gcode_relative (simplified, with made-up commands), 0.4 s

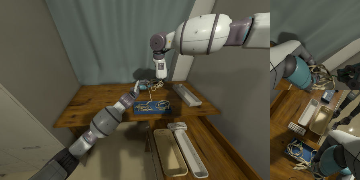R 755 -169 442, 64 -5 -77, -77 -7 -63, 0, tips 21 51 154, 25 64 155, 9 56 79. L 779 -127 375, 27 -96 -1, -96 -27 -8, 0, tips 23 -51 151, 29 -69 153, 6 -69 152. Base. Head 0 36. Camera 173 0 751, 81 0 -58, 0 -100 0

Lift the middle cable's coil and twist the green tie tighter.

T1 G91 G1 X-1.1 Y-1.7 Z-0.6 A-10.2 B2.8 C25.7 S0.3
T2 G91 G1 X4.5 Y-0.6 Z0.9 A0.0 B-1.7 C-3.7 S0.1
